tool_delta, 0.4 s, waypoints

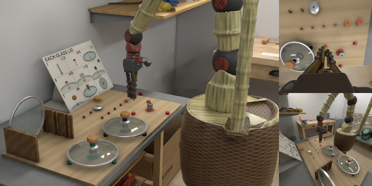R -27 651 1645, -1 100 -1, 52 1 86, 4. Base. Camera 772, 0 37 93, 100 -1 0

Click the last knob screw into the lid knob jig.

R464576514499499502496 B500500500
